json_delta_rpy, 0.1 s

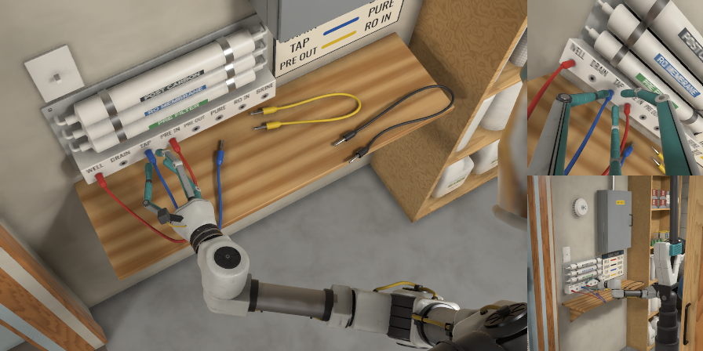R 685 52 894, 97 2 -22, 5 -99 16, 28, tips 0 -20 200, 17 10 200, -18 11 200. Base. Camera 60 162 2092, 37 -21 -90, -49 -87 0

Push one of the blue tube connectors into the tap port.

{"arm": {"position": {"x": -3.1, "y": -14.9, "z": 3.3}, "rotation": {"roll": -0.8, "pitch": 2.1, "yaw": -2.6}, "middle": {"middle_x": 0.1, "middle_y": -0.2, "middle_z": -1.2}}}
